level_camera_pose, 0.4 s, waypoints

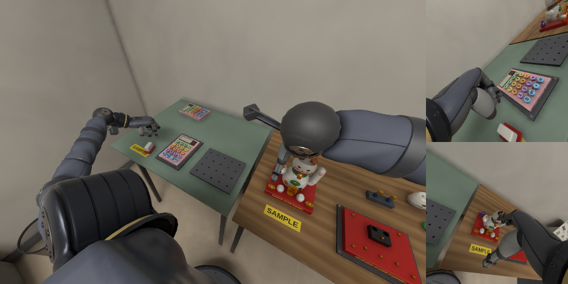R 195 331 258, 0 100 0, 67 0 74, 96, tips 15 -12 123, 21 106 124, 4 106 125, -13 107 122, -28 104 102. L -278 493 559, 33 94 9, -82 33 -47, 0, tips 21 -44 80, 17 -46 124, 6 -44 75, -10 -40 66, -22 -39 60. Base. Camera 601, 0 69 72, 100 0 0
R549583314500600500567500574096t500500500i500500500m500500500r500500500l500500500 L431623390533594509418533453000t500500500i500500500m500500500r500500500l500500500 B500500500

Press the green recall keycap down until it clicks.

L426608387533594509418533453000i499499500
